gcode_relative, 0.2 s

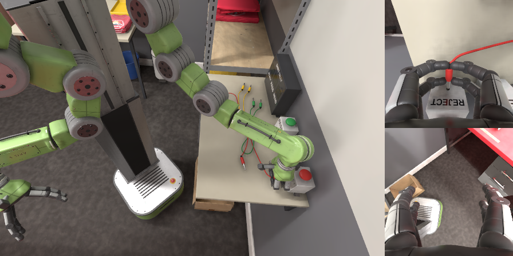R 193 -391 89, 59 14 -79, 15 -99 -7, 126, tips 18 -74 147, 18 74 147, -18 74 147, -18 -74 147. L 627 339 32, 10 11 -99, -71 70 0, 0, tips 18 9 129, 18 -8 129, -18 -12 131, -18 12 131. Base. Camera 602 -109 776, -42 39 -82, 65 76 2

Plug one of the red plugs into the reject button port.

T1 G91 G1 X-0.3 Y0.1 Z0.1
T2 G91 G1 X7.6 Y7.3 Z0.8 A0.0 B0.2 C-0.1 S0.0
